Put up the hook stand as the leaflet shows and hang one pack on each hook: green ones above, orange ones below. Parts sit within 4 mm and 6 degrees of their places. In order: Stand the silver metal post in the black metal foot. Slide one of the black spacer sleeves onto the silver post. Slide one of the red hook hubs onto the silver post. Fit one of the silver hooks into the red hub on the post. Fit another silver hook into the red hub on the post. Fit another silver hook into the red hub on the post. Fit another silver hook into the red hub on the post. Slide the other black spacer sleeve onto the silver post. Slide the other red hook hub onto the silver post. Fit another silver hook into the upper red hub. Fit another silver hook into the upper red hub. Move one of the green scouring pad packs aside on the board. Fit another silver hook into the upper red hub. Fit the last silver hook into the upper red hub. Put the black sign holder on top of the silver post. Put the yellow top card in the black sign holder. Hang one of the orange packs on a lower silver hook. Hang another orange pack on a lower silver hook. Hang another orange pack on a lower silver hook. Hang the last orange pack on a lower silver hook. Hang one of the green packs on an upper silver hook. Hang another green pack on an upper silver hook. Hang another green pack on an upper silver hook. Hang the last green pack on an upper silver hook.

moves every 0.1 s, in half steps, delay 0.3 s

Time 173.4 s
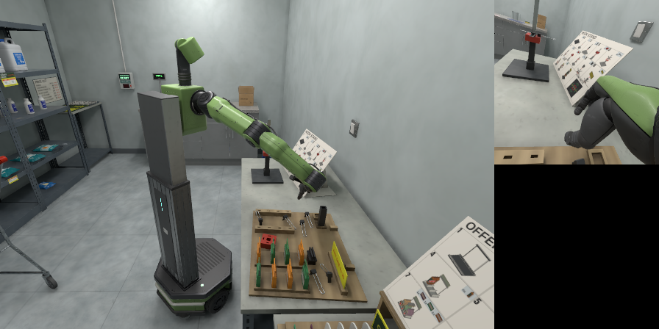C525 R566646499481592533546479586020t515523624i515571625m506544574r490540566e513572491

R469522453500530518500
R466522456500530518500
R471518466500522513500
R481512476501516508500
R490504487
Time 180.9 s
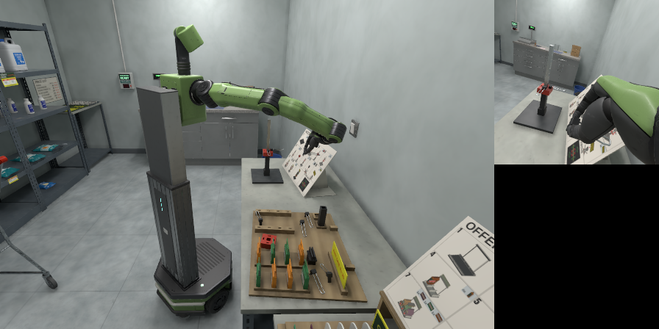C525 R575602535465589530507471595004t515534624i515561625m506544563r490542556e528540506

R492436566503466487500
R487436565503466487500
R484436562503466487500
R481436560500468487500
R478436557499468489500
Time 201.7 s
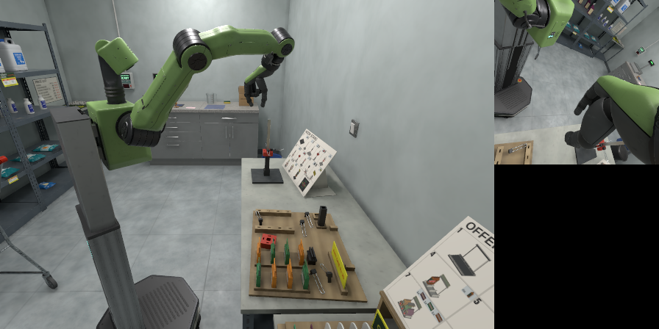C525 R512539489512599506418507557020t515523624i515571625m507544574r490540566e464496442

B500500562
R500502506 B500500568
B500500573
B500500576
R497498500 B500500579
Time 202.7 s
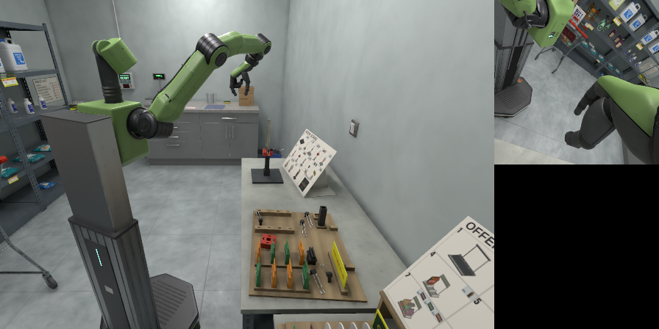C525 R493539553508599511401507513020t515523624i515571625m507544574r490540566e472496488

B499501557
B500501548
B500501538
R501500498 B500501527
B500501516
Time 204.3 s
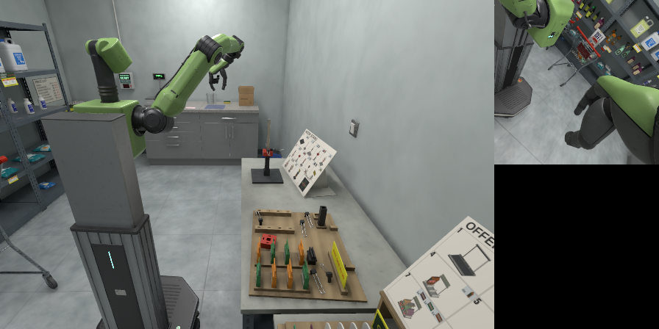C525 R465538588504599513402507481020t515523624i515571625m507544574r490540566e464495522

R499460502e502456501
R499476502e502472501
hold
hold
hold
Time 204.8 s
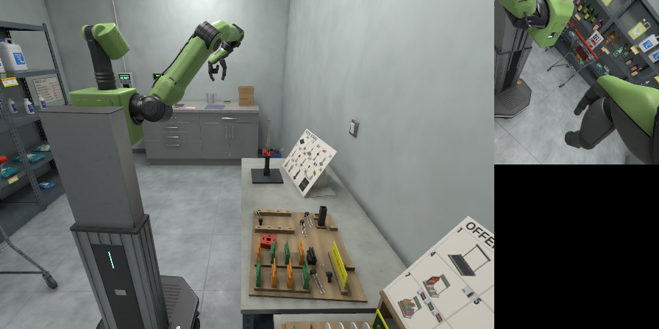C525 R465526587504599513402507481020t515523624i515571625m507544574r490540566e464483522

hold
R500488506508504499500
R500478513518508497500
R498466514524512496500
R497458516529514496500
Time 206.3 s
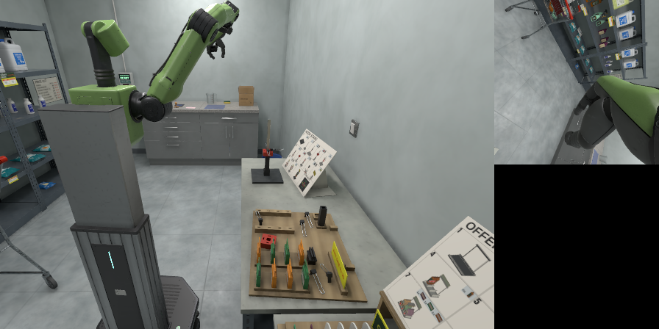C525 R465499597518579559402512513020t515523624i515571625m507544574r490540566e463476501

R501428490533514504500
R499426486533514504500
R500428482533514504500
R500428479535512505500
R502428473535512505500
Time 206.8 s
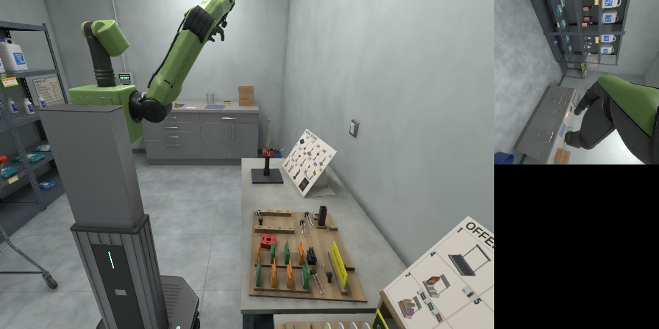C525 R465479596526558577404503529020t515523624i515571625m507544574r490540566e462476489

R504428470533512507500
R509438476532512509500
R517454489529510512500
R540484521523510516500
R561518551517512520500
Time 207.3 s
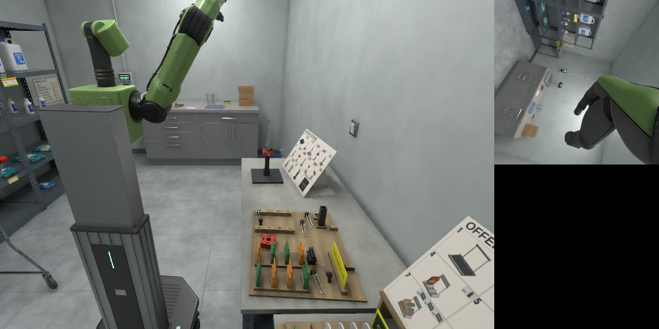C525 R466458590533533588409487539020t515523624i515571625m507544574r490540566e461478477

R573540569515512523500
R576548569513514524500
R575550560512514523500
R571554549510516522500
R571556543509518521500
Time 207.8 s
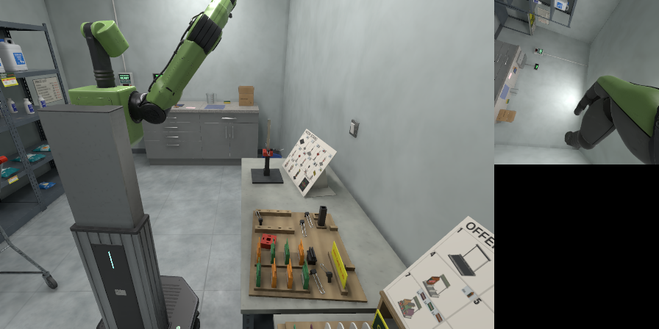C525 R478456596539521590417465544020t515523624i515571625m507544574r490540566e470485479

R569562542507518519500
R569566539507518519500
R568570534506520518500
R566570527505520519500
R563574521503520518500
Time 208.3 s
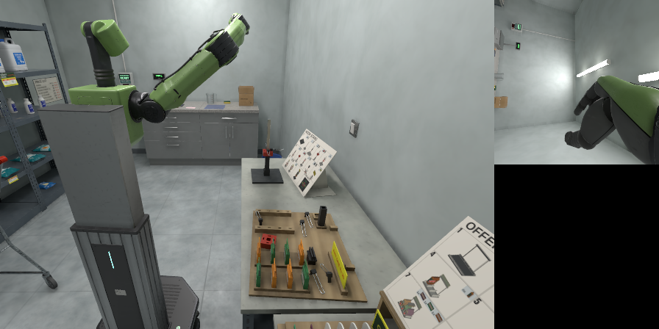C525 R499472610547521585434445551020t515523624i515571625m507544574r490540566e482495488

R563576519501522517500
R562578516501522517500
R561584512501522517500
R557588506500522516500
R553590502498522514500
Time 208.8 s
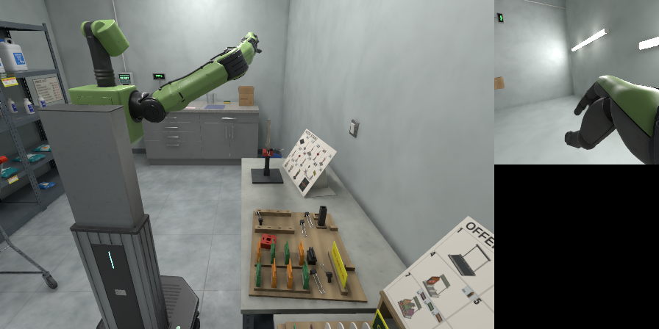C525 R518492616558527577455433558020t515523624i515571625m507544574r490540566e490507494

R551590498498522514500
R546590495497522513500
R543590492496524515500
R542590488496524515500
R540592484494522513500
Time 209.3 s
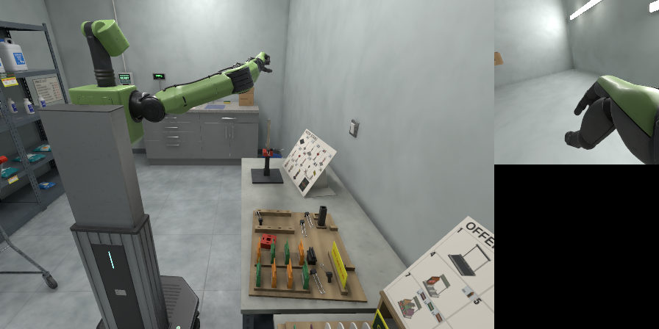C525 R534516617568536564478428565020t515523624i515571625m507544574r490540566e495521498

R538592480494522513500
R536590476493522512500
R530590473493522512500
R526592469493524512500
R523594467491524511500
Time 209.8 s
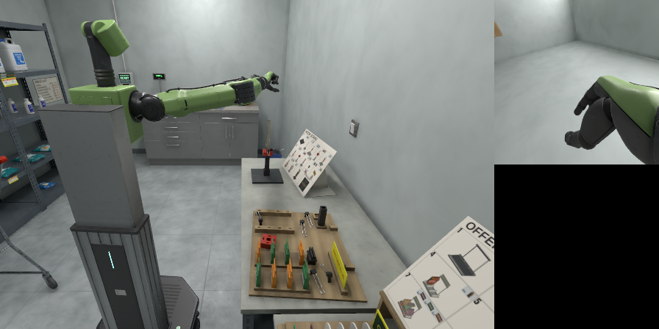C525 R546544611575549545503429571020t515523624i515571625m507544574r490540566e498535499

R521592463491522511500
R518592457492522509500
R513592451491524508500e502572486
R510590451488524508500e497582485
R507590451488522511500
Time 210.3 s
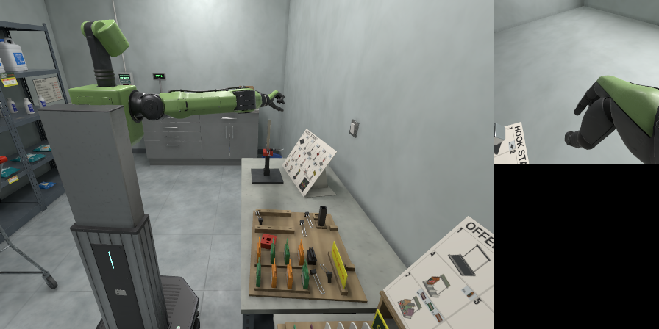C525 R553570601576559525526436572020t515523624i515571625m507544574r490540566e499544499

R504588449489522509500
R502586444488522508500
R498586441486522507500
R495586438485522508500
R491582435485522508500
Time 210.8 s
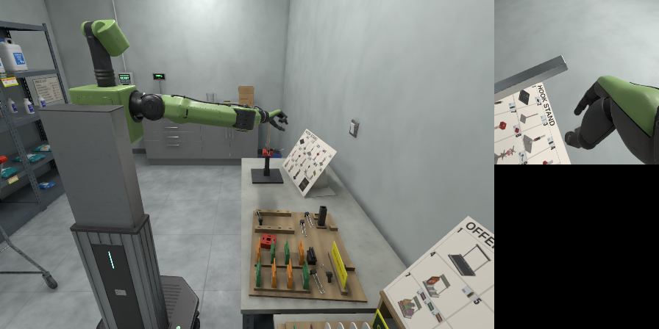C525 R555592588574567505544445571020t515523624i515571625m507544574r490540566e498557496

R490574440488522508500
R492544462493514505500
hold
R497500500
hold
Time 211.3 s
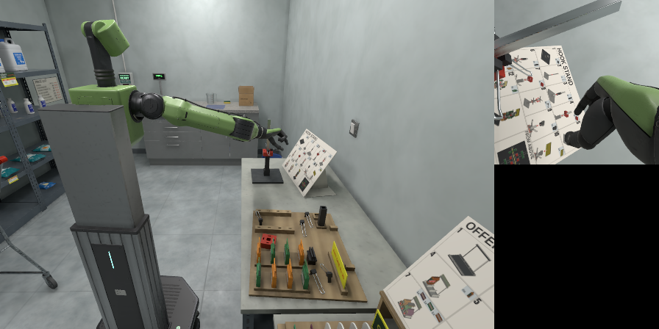C525 R553614571568571482562458566020t515523624i515571625m507544574r490540566e497567493

R498502499
R497518485496504502500
R491534467492510504500
R487550450488516505500
R483558436485520506500
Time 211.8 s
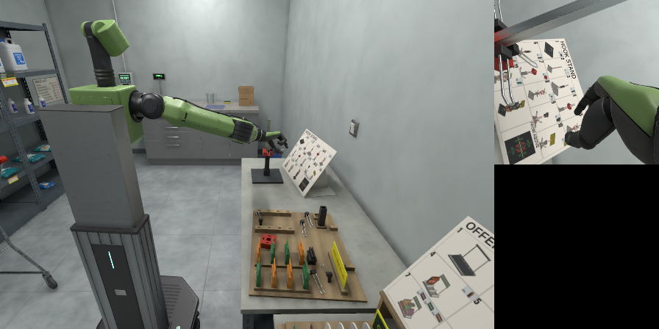C525 R553616569567572480564459565020t515523624i515571625m507544574r490540566e496568492

R480562431485520506500
R477562431486520507500
R475558430485520506500
R472556427484520507500
R471554426482520506500
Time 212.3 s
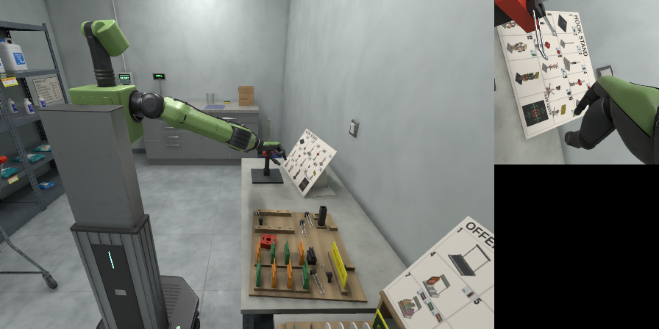C525 R549629554560571463574469559020t515523624i515571625m507544574r490540566e494575489

R471550426482520506500
R466546425482520506500
R464544425482520506500
R461540425482520506500
R459538424482520506500
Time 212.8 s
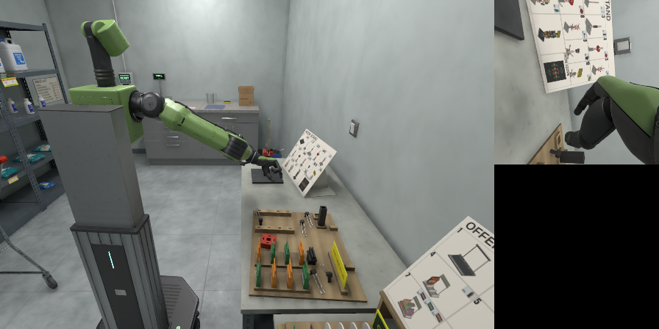C525 R541644534547568443586482548020t515523624i515571625m507544574r490540566e490583483

R454534425479520506500
R451530425479520506500
R448528425479520506500
R448524425481518505500
R458516441483514504500
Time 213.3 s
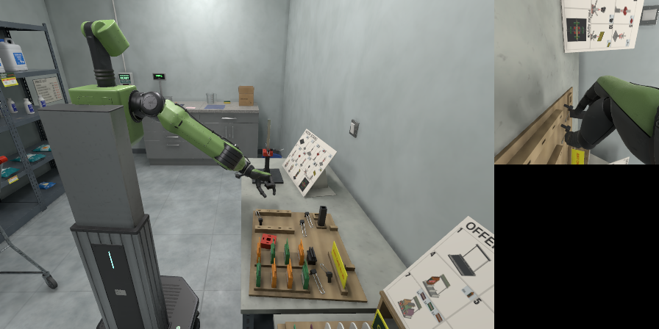C525 R529654512531558425594494534020t515523624i515571625m507544574r490540566e484590477

R469510459487510503500
R484506479
hold
hold
hold
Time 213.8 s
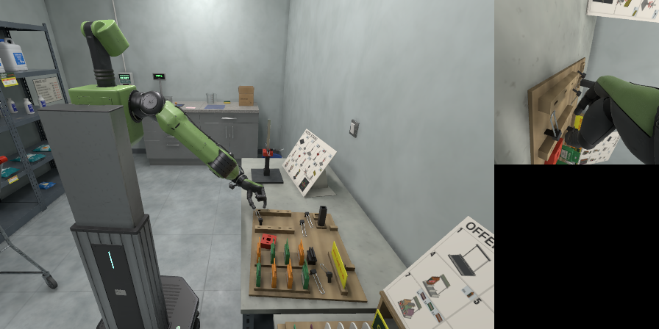C525 R517659495517547413598502520020t515523624i515571625m507544574r490540566e479595471

hold
R499508492503502497500
R501514480505502497500
R503518471
R506516468501500498500
R504514470
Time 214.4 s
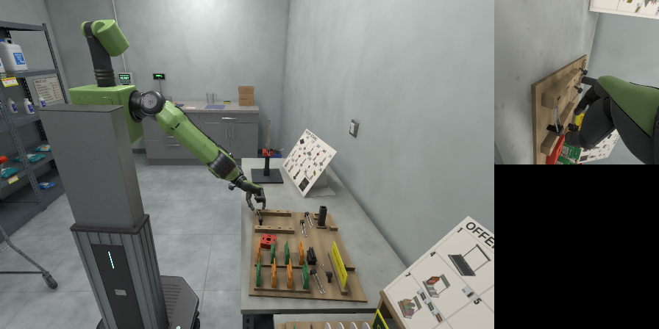C525 R516660494516547413598502519020t515523624i515571625m507544574r490540566e478595470

R504512477
R503512481
R503510484
R502508486
R502506488
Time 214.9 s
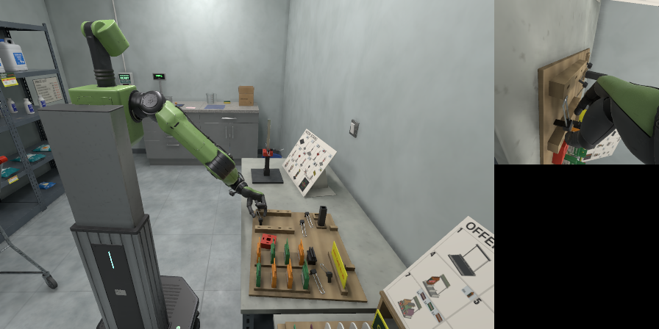C525 R517664486517548414598500519020t515523624i515571625m507544574r490540566e478594466

R501504493
R500502497
hold
hold
Rt500505500i499495500
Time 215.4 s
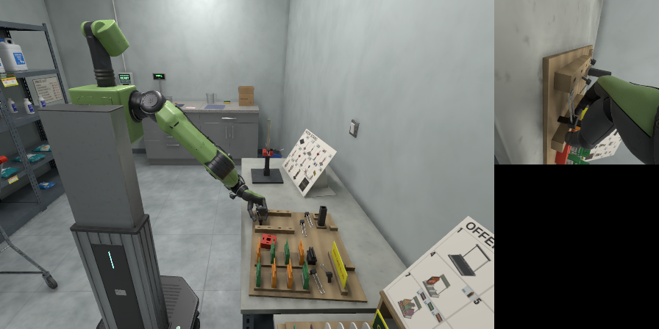C525 R518666483516548414598500519020t515523624i515571625m507544574r490540566e477594465

hold
Rt500505500i500495500
Rt500505500i500494500
Rt500504500i501495500
Rt500504500i501495500
Rt500504500i501494500
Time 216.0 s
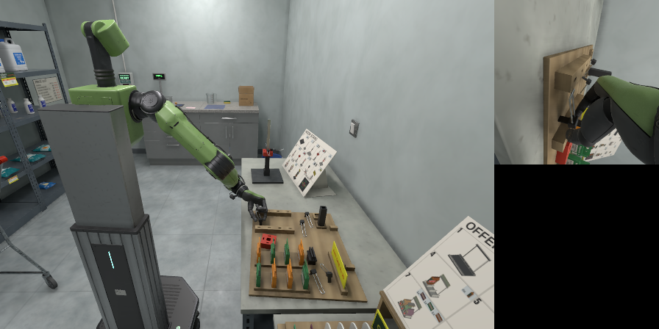C525 R518666482516548414598500519013t515528624i515566625m507544574r490540566e477594465

Rt500505500i500499500
Rt500504498i500495498m500500499
Rt501509497i501490496m500500497r500500497
Rt501513495i502484494
Ri502486496m500500497r500500497
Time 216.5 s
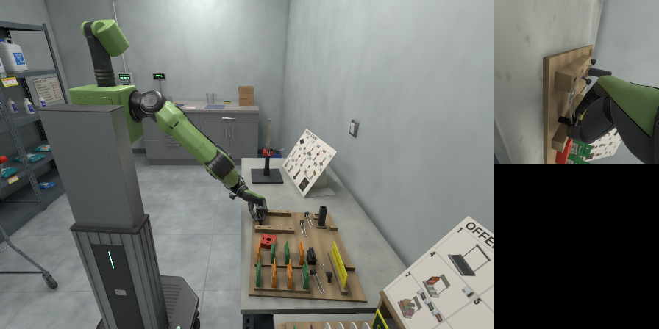C525 R518666482516548414598500519006t515532625i516562626m507544574r490540566e477594465

Ri502487496m500500497r500500497
R500494500m500500497
R498484499498498496500t502513496m500500497r500500497
R497468500495496493500
R496452502492496491500m500500497r500501497
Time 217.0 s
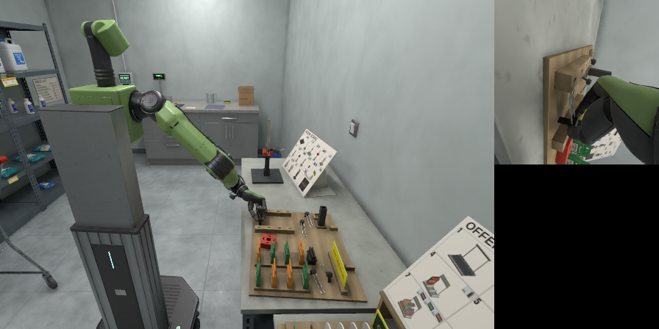C525 R518666482516548414598500519005t515532624i516560625m507544570r490540562e477594465

R497450503493496489500
R499462502495496491500
R500476500m500500497r500501498
R498488499497500497500
hold
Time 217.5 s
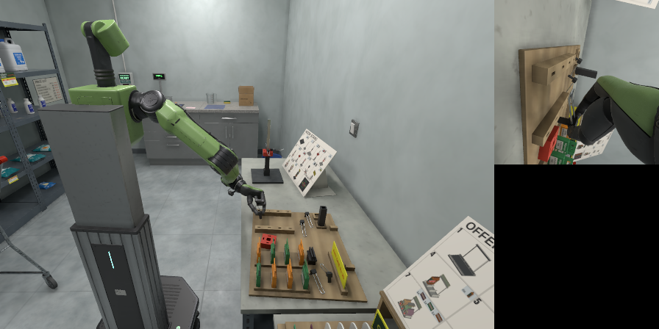C525 R518656483523543413597494522005t515532624i516560625m507544566r490541558e481588464

R500500500
hold
R500496500
R500482500e500482500
R500464500e500464500
R500452500e500454500
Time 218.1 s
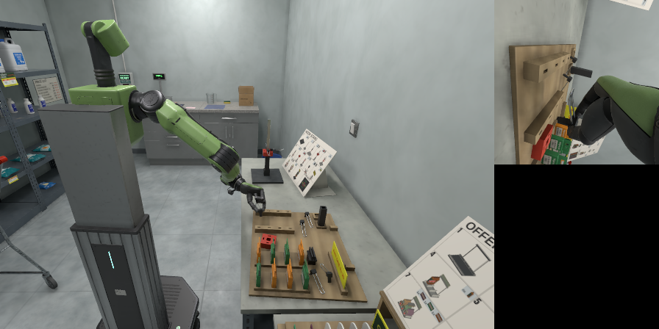C525 R518654483524541412597493523005t515532624i516560625m507544564r490542556e482587464

R498450499e501452498
R498456499e500456500
R500468500e500466500
hold
hold
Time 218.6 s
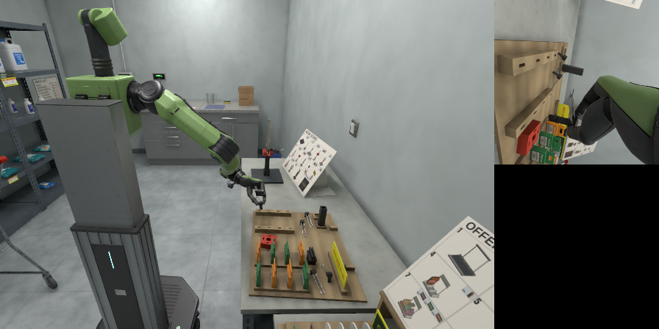C525 R518643483524541412597493523005t515532624i516560625m507544564r490542556e482578464

hold
hold
R500498500
R499498504500498500500
R501498524502492504500
R501496548505486509500
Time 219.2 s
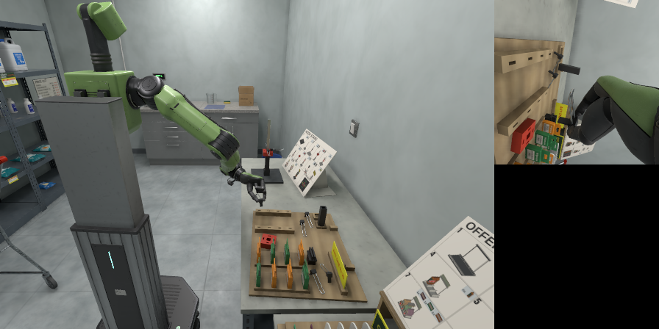C525 R518641483524541412597493523005t515532624i516560625m507544564r490542556e482574464

R502492572507478514500
R500490587508472515500
R498486592508470515500
R495484593508470515500
R495478593508468512500
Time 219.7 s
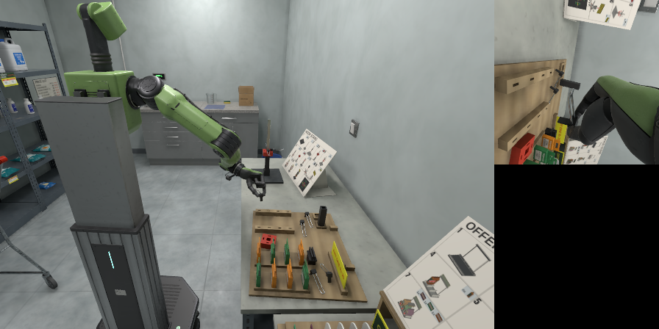C525 R519640497533548419593500538005t515532624i516560625m507544564r490542556e484572468

R495476590507466511500
R492474587505466509500
R491472586506466508500
R486468585506466508500
R482466584505466507500
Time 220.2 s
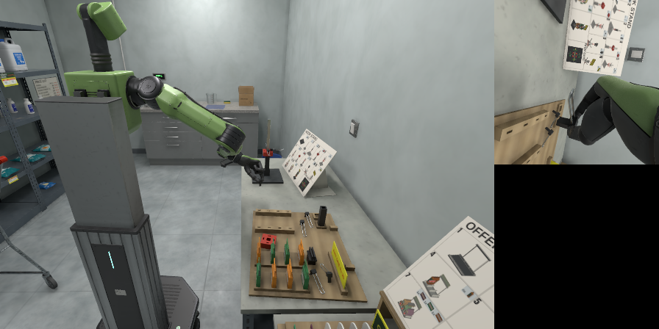C525 R519635520548556433579506562005t515532624i516560625m507544564r490542556e487570474

R480462580505466504500
R478460576506466502500
R476458572504466501500
R473456569504464501500
R469454568504464498500
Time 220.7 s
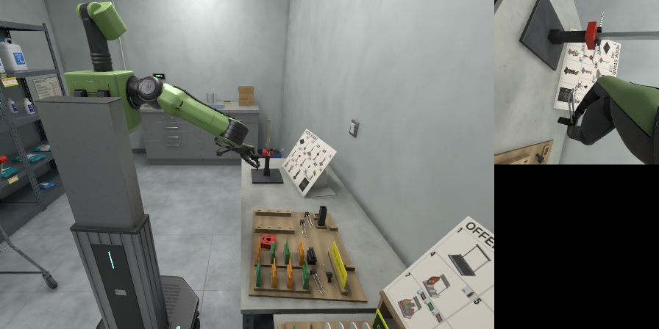C525 R515626544563562453555506583005t515532624i516560625m507544564r490542556e490567480

R466450568504466498500
R463448566504466495500
R461448562504466495500
R461448556505466494500
R466450553504468493500
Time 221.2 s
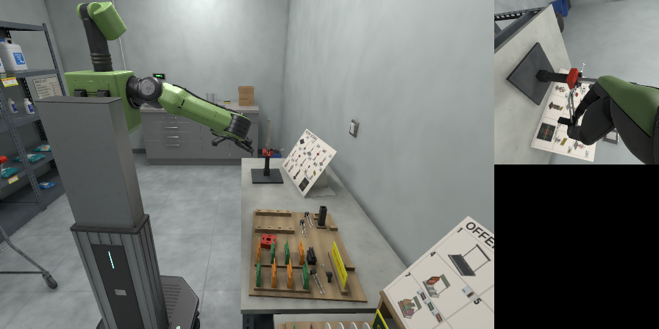C525 R508613564575562479525503597005t515532624i516560625m507544564r490542556e493562485

R504472551504480493500
R546496551
R574514552503500497500
R583526554501502498500
R581536552500502500500
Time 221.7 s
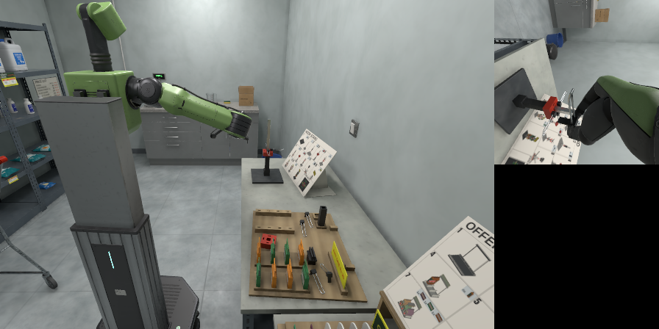C525 R504603579582558500501499600005t515532624i516560625m507544564r490542556e494561489

R573544553
R561550559499498502500
R545556561497496503500
R526550553499494504500
R509534539
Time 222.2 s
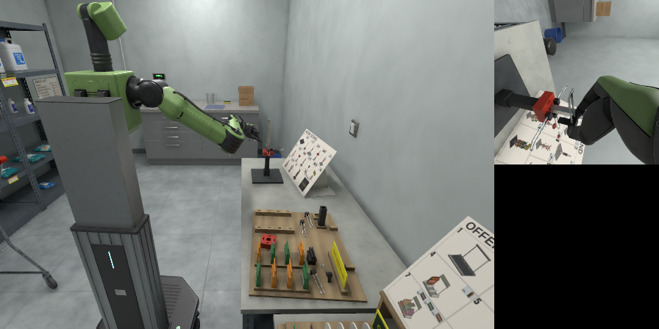C525 R524612594582557499502499600005t515532624i516560625m507544564r490542556e486579496

R501518517499496502500
R500506503500498500500
hold
hold
R497504503
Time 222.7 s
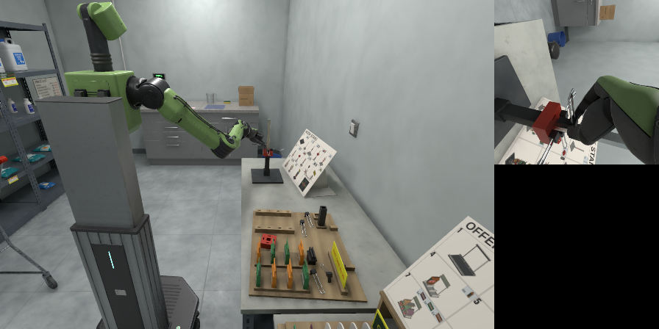C525 R528621604581559501498500600005t515532624i516560625m507544564r490542556e476590508

R496506505
R496506502499500502500
R497502500i502486495m500501499r500501499
hold
hold
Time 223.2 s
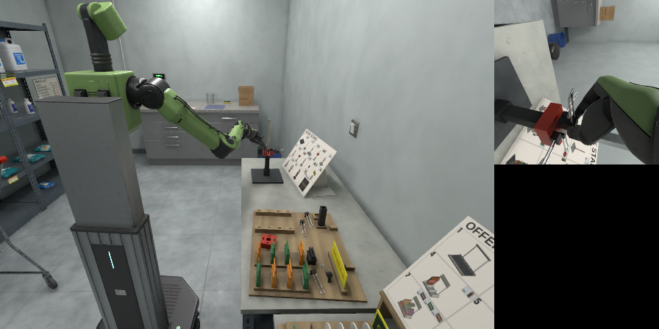C525 R528622605580559502498500600005t515532624i516560625m507544564r490542556e476590509

hold
R500502500
R498510499e500508500
R498514499e500516500
R499510502e500512500
hold
R500500500
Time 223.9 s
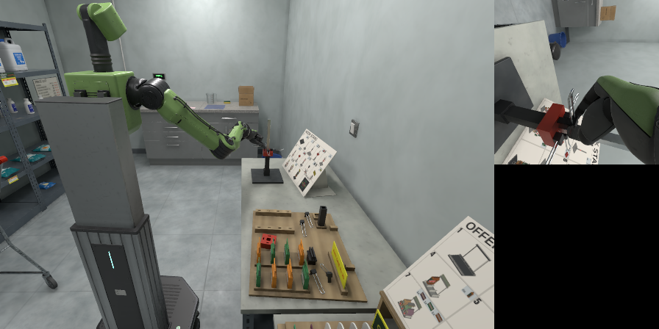C525 R528624605580560501498501600006t515532624i516560625m507545563r490543555e475591509

R498500499
hold
hold
R500506500e500506500
R500514500e500516500
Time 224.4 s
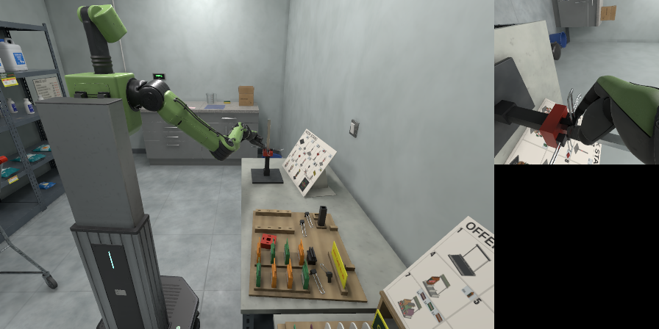C525 R528625605580560501498501600006t515532624i516560625m507545563r490543555e475593509

R500520500e500522500
R500514500e500516500
hold
hold
Rt501512496i502487495
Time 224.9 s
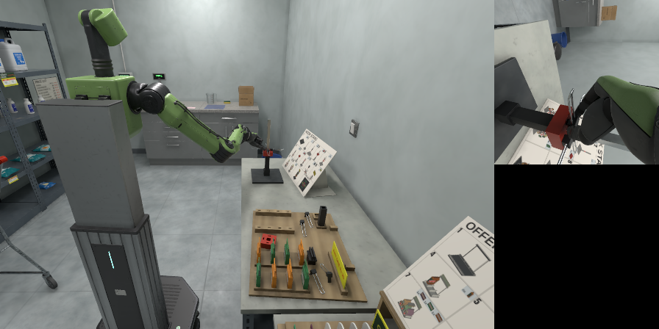C525 R528628605580560501498501600006t515532624i516560625m507545563r490543555e475595509

Rt501506499i501494498
Rt500499500i500501500
Rt500499500i500502500
Rt500498500i500503500
R497500500t500497500i499503500
Rt500493500i499508500m500499503r500499503
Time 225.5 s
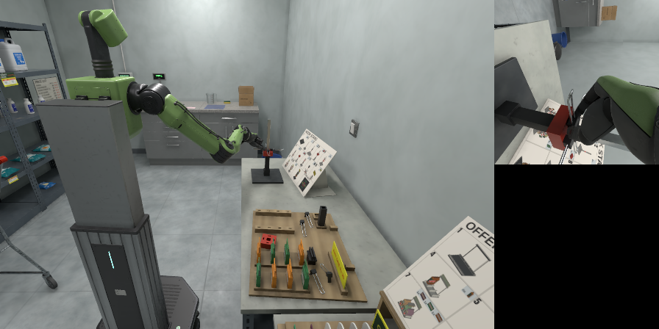C525 R528628605580560501498501600007t515531624i516561625m507545563r490543555e475596509

Rt500494500r500497506
R500500500i500505500m499499508r500497507
Rr500498506
Rm500500504r500500505
Rm500500502
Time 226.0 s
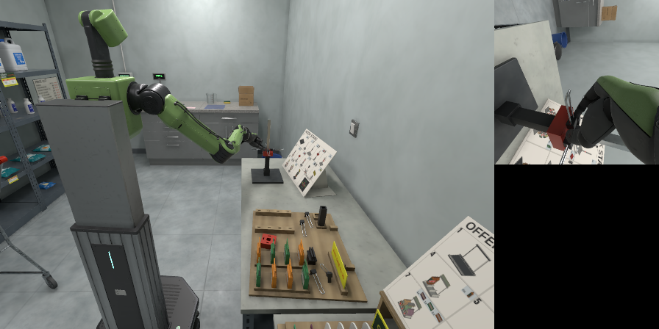C525 R528628605580560501498501600017t515525624i515569625m507544565r490542558e475596509

Rm500500502
R496494499r500500501
R491486498500500497500m500500502
R486474498m500500502
R482464500m500500502
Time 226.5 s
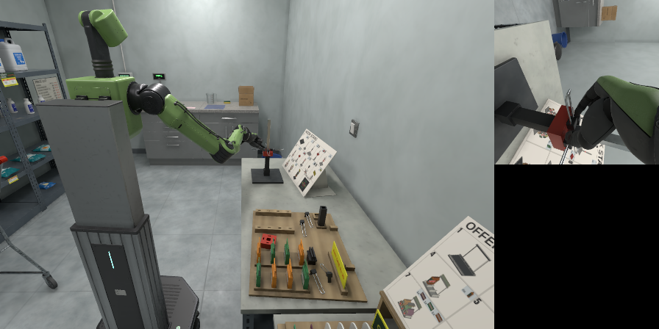C525 R528628605580560501498501600019t515523624i515570625m506544571r490540565e475596509

R479460500501502498500
R479458500501502498500
R482464500
R487472500500502497500
R493482499
